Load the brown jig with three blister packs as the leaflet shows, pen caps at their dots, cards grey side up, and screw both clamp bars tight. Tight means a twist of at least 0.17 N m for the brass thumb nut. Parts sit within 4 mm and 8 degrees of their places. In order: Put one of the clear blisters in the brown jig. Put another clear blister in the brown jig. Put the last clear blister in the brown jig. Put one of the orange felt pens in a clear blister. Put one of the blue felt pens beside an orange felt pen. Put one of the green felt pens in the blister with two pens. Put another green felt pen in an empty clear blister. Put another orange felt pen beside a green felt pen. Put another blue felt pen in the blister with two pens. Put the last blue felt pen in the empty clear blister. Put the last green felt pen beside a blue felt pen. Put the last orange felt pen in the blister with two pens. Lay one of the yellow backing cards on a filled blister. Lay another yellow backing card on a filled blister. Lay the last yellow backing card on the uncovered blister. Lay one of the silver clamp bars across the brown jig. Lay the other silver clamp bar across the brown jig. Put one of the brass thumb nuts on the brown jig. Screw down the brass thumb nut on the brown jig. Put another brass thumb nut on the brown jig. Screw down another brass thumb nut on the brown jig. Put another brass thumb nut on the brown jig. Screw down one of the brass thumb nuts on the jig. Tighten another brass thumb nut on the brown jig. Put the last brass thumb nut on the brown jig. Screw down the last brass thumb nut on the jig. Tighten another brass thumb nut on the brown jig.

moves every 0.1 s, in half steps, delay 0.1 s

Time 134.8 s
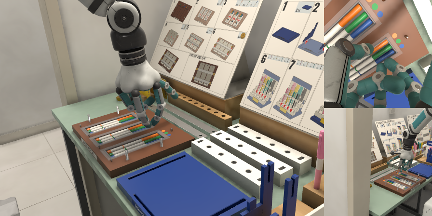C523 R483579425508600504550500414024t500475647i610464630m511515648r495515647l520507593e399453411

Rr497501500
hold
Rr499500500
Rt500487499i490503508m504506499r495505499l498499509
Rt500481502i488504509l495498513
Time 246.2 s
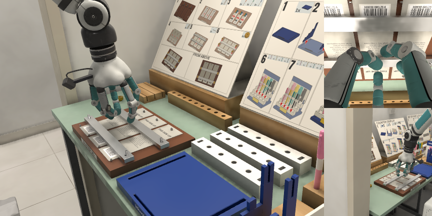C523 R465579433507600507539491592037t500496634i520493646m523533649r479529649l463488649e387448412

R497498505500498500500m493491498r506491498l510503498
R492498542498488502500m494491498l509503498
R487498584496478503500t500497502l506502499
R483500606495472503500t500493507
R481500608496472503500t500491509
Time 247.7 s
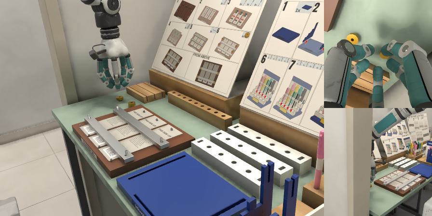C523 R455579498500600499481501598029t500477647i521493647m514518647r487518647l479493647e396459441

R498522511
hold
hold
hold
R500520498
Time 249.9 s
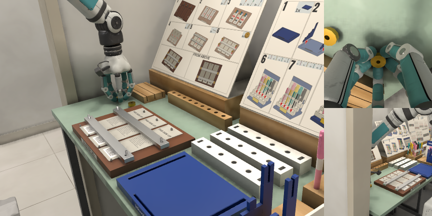C523 R454594505500600499476501597021t500482648i518494648m512516648r489515648l482494648e401465448

Rt500510494i487504492m492489492r508489492l513504492
Rm492490493l512504493
Ri488503494m493490494r507490494
hold
hold
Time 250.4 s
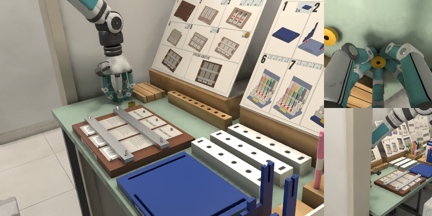C523 R454594505500600499476501597019t500483646i517495646m511514646r490514646l483495646e402466448

R500488498
R500478498
R500462498500498500500
R499452494500488500500
R501446475500456500500
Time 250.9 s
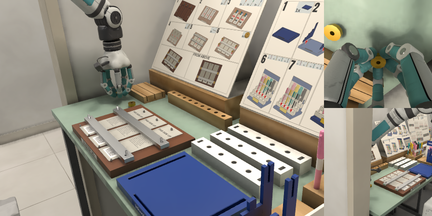C523 R454588505500600499475501597019t500483646i517495646m511514646r490514646l483495646e400464447

R505446454500424502500
R507460437500410502500
R509482425500410500500
R510494418500410500500
R509496416500410500500
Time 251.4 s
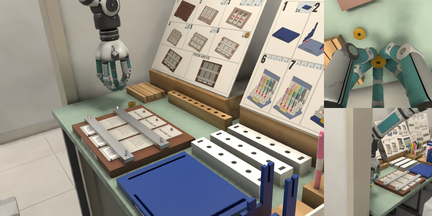C523 R456579491500600499418501557019t500483646i517495646m511514646r490514646l483495646e395457437

R509496416500410500500
R509502416500410500500t500508496i488502494m492490494r508491494
R507512417500412500500
R507518427500422498500
R504510458498456498500
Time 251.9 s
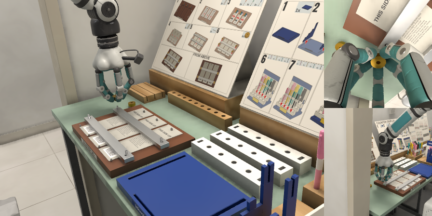C523 R458581469500600500402500478019t500483646i517495646m511514646r490514646l483495646e393452427

R501502487498486500500
hold
hold
hold
R500502498
R500506498
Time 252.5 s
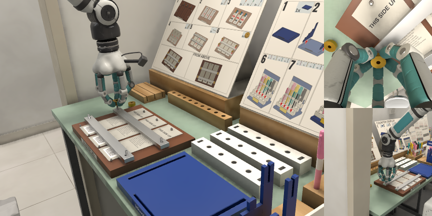C523 R459582466500600499406500466019t500483646i517495646m511514646r490514646l483495646e393452425

R500508498
hold
hold
hold
R500500498
hold
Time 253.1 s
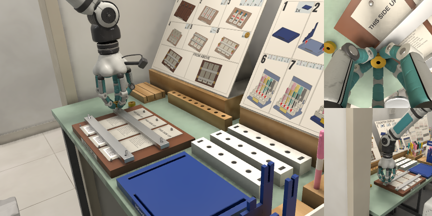C523 R459583466501600499406500466019t500483646i517495646m511514646r490514646l483495646e394453426

R500500500
Rm491491493r507490493
R498498500
R496498499
R497498496
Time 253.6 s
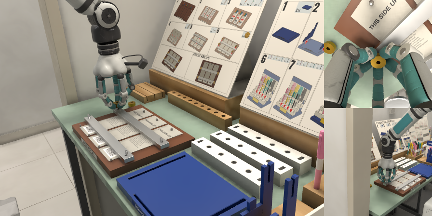C523 R459584466500600499406500467019t500483646i517495646m511514646r490514646l483495646e394453426

R497498496
R499498494
hold
R501498496
hold
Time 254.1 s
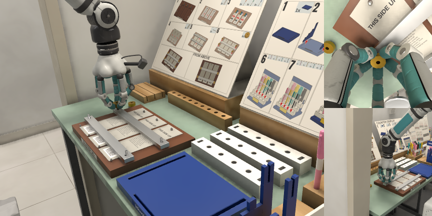C523 R458584466501600499406500466019t500483646i517495646m511514646r490514646l483495646e394453426

R502498498
R502498500
hold
R500498500
R500498500
R498498500
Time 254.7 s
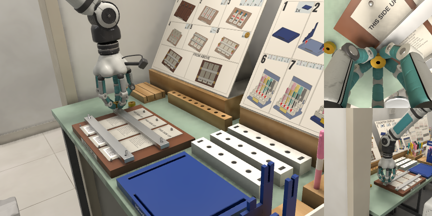C523 R459584466500600499406500467019t500483646i517495646m511514646r490514646l483495646e394453426

hold
R499498496
hold
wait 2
R498502498i487501494m492490494l511505494
R500506498
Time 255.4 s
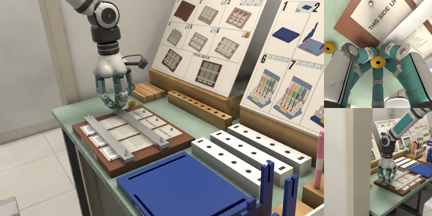C523 R459584466501600499406500467019t500483646i517495646m511514646r490514646l483495646e394453426

R500506498
hold
R500498498
hold
hold
R500498498502510500500
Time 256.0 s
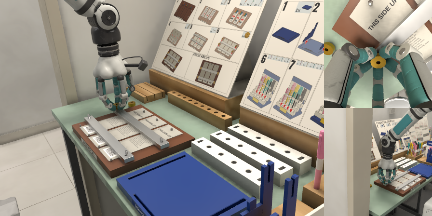C523 R458585466501600499406500467019t500483646i517494646m511514646r490514646l483495646e395453426

R500498498502526500500i487503493r507490494l512503493
R500498498500558500500
R500498498500588500500
R500498498500602500500
R500498498500606500500
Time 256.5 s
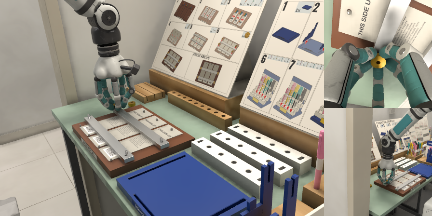C523 R459585466500600499401501516019t500483646i517494646m511514646r490514646l483495646e395453426

R500498498500608500500
R498498498500608500500
R498498498500608500500
R500498498500608500500
R500498498500608500500m491492493r506491494l512504494
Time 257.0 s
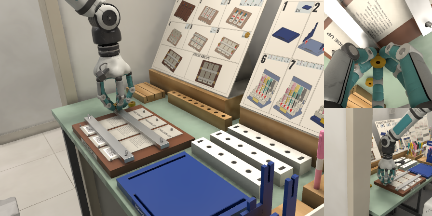C523 R458585466500600499460501592019t500483647i517494646m511514646r490514646l483495646e395453426

R500498498500608500500
R500498498500608500500
R500498498500608500500
R500498498500608500500
R500498498500608500500
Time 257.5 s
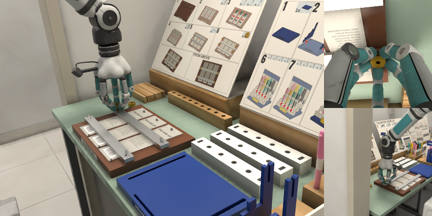C523 R458585466499600500556501583019t500483646i517494646m511514646r490514646l483495646e395453426

R500498498500608500500
R500498498500608500500
R500498498500606500500
R500498498500606498500
R500498498500606498500
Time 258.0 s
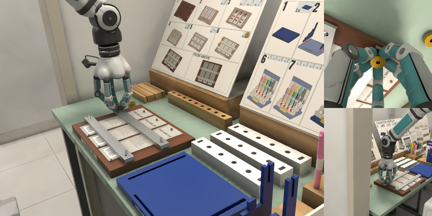C523 R458585466499600500600501499019t500483646i516494646m511514646r490514646l483495646e395453426

R500496498502604500500
R500496498502602500500
R500498498500602500500
R500498498500604500500
R500496498500604500500
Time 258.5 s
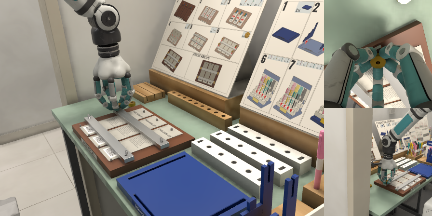C523 R458585466500600501556501417019t500483646i516494646m511514646r490514646l483495646e395453426

R500496498500604500500
R500498498500602500500
R500496498500602500500
R500496498500604500500
R500498498498602500500
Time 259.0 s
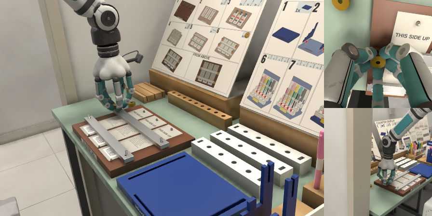C523 R458585466500600501464501407019t500483646i516495646m511514646r489514646l483495646e395453426

R498496498498568500500
R498496498500528498500
hold
R500496498500500500500
hold
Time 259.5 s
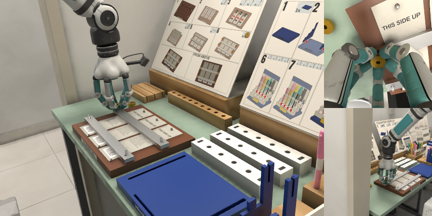C523 R458585466501600500430501429019t500483646i516495646m511514646r490514646l483495646e394453426

Rt500507496i489503494m493493495r505492495l511503494
Rt500503499i495501498m497497498r502496498l505501498
R500498498500498500500t500499500i500499500m501500500r500501500l499500500
R499498496500494500500i501500500
R499498496500490500500t500499500i501500500m500501500r500501500
R500498498500460500500t500499500i501499500m500501500r500500499l499500500
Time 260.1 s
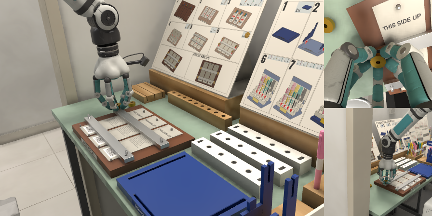C523 R458585466501600500432501426022t500481647i518495647m512515646r489515646l481494647e395453426

R500500498500422500500t500498500i502499500m501502500r499502500l498499500
R498502498500400500500i502498499r498502499
R499500496500396500500
R500498498500396502500t500498500i501500500r500501500
R500498498500396502500
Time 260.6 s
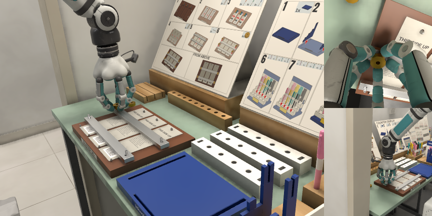C523 R458585466501600500503500400027t500479647i520493646m513517646r487517645l479493647e395453426

R500500498502396500500r500500501
R499498496502396500500
R499498496500396500500
R500498498500396500500
R500498500500396500500m500501500
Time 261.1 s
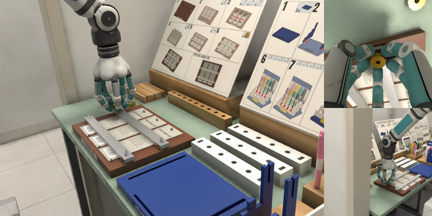C523 R458585466500600501578501438028t500478647i521494647m513517646r487518647l479493647e395453426

R500498498500396500500
R500498498500396500500
R500498498500396500500
R500498498500394500500
R500498498500392500500
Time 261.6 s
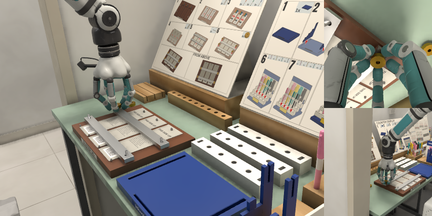C523 R458585466499600500592501538028t500478647i521494647m513518646r487518647l479493647e395453426

R500498498500392500500
R498498498500392500500
R498498498500392500500
R500498498500392500500
R500500498500390500500
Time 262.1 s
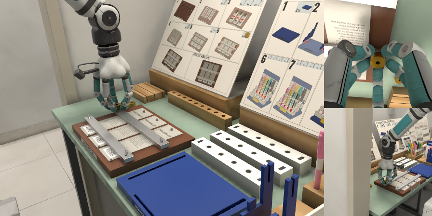C523 R458585466500600499517501599028t500478647i521494647m513518646r487518647l479493647e395453426

R500500498500390500500
R500498498500392500500
R500498498500392500500
R500498498500392500500
R500498498500394500500
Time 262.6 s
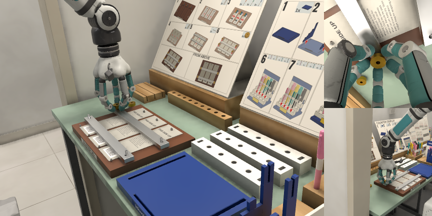C523 R458585466500600499425501567028t500478647i521494647m513518646r487518647l479493647e395453427

R499498496500394500500
R499498496500396500500
R500498498500396500500
R498498498500416500500
R498498498500456500500
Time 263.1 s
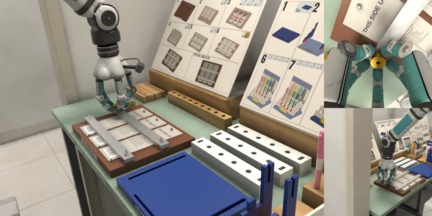C523 R459585466501600499403501477028t500478647i521494647m513518646r487518647l479493647e395453426

hold
hold
Rt500502500i499500500m500499500r501499500l502501500
R500500498500502500500t500506500i495501500m498496500r503496500l505502500
R500500498500506500500l505502500
R500498498500516500500t500506500i495502500m497496500r503496500l506502500
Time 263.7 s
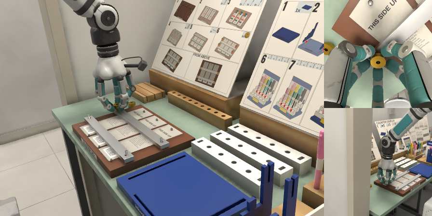C523 R458585466501600499406501467026t500480647i520494647m513517646r488517647l481494647e395453426

R499498496502550500500t500500499i500500499m497496500r500500499l501500499
R499498496502584500500t500504497i495502497m497497498r503496497l505501497
R499498496500600500500t500507496i490503495m495494495r506492495l510502494
R500498498500604500500t500511495i487505493m493491493r508488493l515504492
R500498498500606500500l514503492
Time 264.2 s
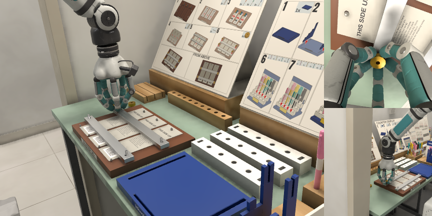C523 R458585466501600499401501511021t500482647i518494647m511514647r489515647l482495647e395453426

R500498498500606500500l514502493
R498496498500608500500
R498496498500610500500i488506494
R500498498500608500500
R500498498500608500500
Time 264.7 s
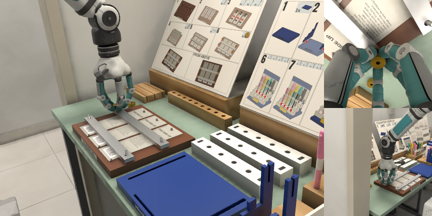C523 R458586466500600499464501593019t500483647i517494646m511514646r489514646l483496647e395453427

R500496498500610500500
R500496498502610500500
R500498498502608500500
R500496498500608500500
R500496498500608500500
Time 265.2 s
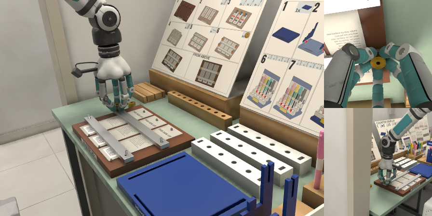C523 R458586466499600500559501580019t500483647i517494647m511514646r489514646l483496647e396453426

R500498498500608500500m492492494l514501493
R500496498500606500500
R500496498500604500500
R500496498500604498500
R500496498500604498500
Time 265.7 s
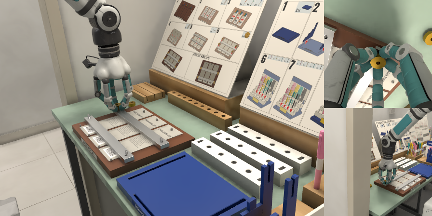C523 R458586466499600501600501494019t500483647i517494647m510514646r489514646l483495647e396453426

R500496498500604500500
R500496498500604500500
R500496498500604500500
R500496498500604500500
R499496496500606500500
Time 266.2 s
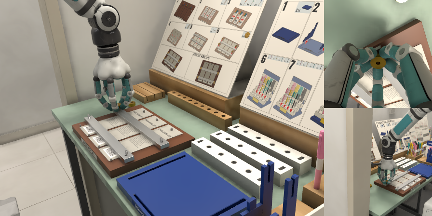C523 R458586466500600501552501415019t500483647i516494647m510514646r489514646l483495647e395453426

R499496496500604498500
R499496496500604498500
R500496498500604500500
R500496498500604500500
R500496498500578500500
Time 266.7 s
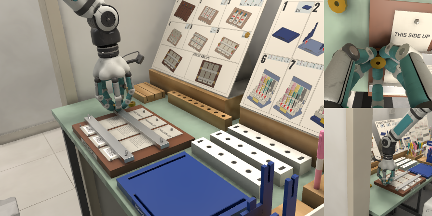C523 R458586466501600500459501409019t500483647i517494647m510514646r489514646l483495647e395453426

R498496498500536500500
hold
hold
Rt500506497i492504495m495493496r506493496l510501495
R499496496500498500500t500502499i498501499m499498499r502498499l503500499
R499496496500494500500t500499500i501500500m500501500r500501500l499500500
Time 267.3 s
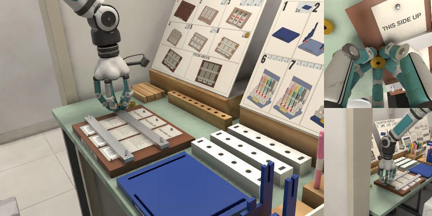C523 R458586466501600500430500428019t500483647i517494647m510514646r489514646l483495647e395453426

R500496498500484500500m500501500
R500498498500450500500i501500500m500501500r500501500
R498498498500416500500t500499499m501501499r500501499l499500499
R497498496500400500500t500497499i503499499m503502499r498502499l497499499
R499498496500396500500t500497499m503502499l496499499
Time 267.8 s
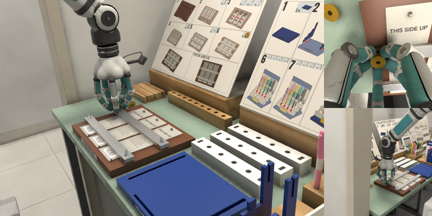C523 R458585466501600500460500408024t500481647i518494647m511517647r488516647l482495647e395453426

R502498498502396500500i503499500m502502500r499501500l497499500
R500500498502396502500i501499500m500500501
R500500498500396502500
R500498498500396500500
R500498498500396500500l501500500
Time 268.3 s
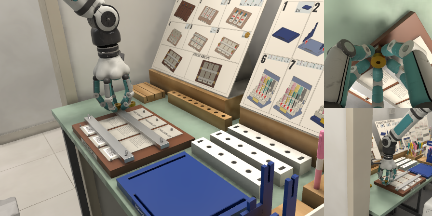C523 R458585466500600501552501415029t500478646i521493646m513518647r486518646l478494646e395453426

R500498498500396500500
R500498498500396500500
R500498498500396500500
R500498498500396500500
R500498498500396500500
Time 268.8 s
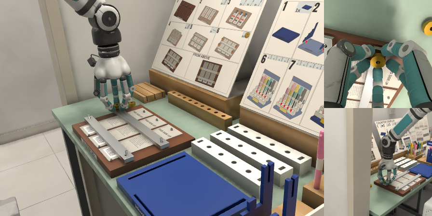C523 R458585466499600500599501485028t500478646i521493646m513518647r487517646l479494646e395453426

R500498498502394500500
R500498498500392502500
R500498498500392500500
R500498498500392500500
R498498498500392500500
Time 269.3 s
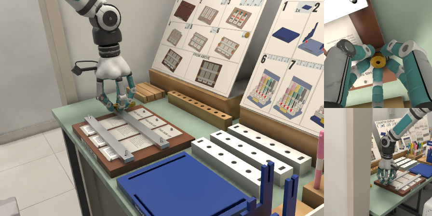C523 R458585466499600500559501581028t500478646i521493646m513518647r487517646l479494646e396453426

R500498498500392500500
R500498498500390500500
R500498498500390500500
R500498498500392500500
R500498498500392500500
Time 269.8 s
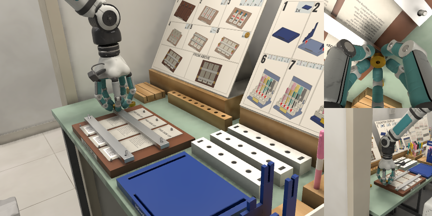C523 R458585466500600499463501593028t500478646i521493646m513518647r487517646l479494646e395453427

R500498498500392500500
R500500498500394500500
R498500498500396502500
R497498496500396502500
R499498496502396500500
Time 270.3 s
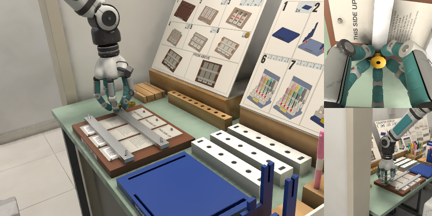C523 R458585466500600499402501520028t500478646i521493646m513518647r487517646l479494646e395453427

R500498498502422500500
R500498498500464500500
hold
hold
Rt500501500i499501500m499498500r501499500l502500500
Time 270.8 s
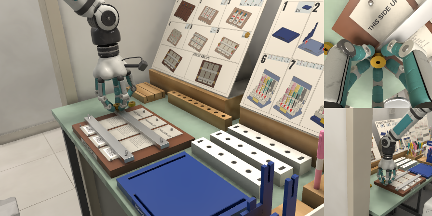C523 R458585466501600499406500466028t500478646i521493646m513518647r487517646l479494646e395453426

R500498498500504500500t500504500i496502500m497496500r503497500l504501500
R500498498500508500500m497496500l504501500
R500498498500516500500t500504500i496502500m497496500r503497500l505501500
R500498498502548500500t500499500i495501500m500500499r503496500l505501500
R500500498502584500500t500501499i499500499m498498498r501499499l501500499
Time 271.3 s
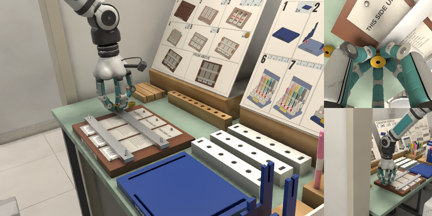C523 R458585466501600499403500476022t500481647i518494647m511515648r489516647l483494647e395453426

R500500498500600500500t500504498i495502497m495494496r503495497l505502497
R500500498498604500500t500508496i491504494m492490494r505491494l510503494
R500498498500606500500t500509496i488505493m491489493r506489493l512503493
R500498498500608500500m492489494
R500498498500608500500i489505494m493490494r505490494
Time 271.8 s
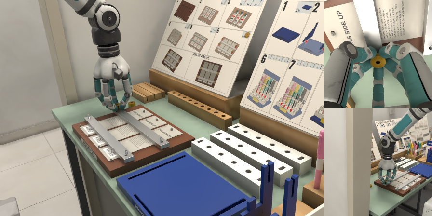C523 R458585466500600499423500564019t500482646i516494646m510514646r490515646l484495646e395453427

R500498498500608500500
R500498498500608500500
R500498498500610500500
R500498498500610500500
R500498498500608500500
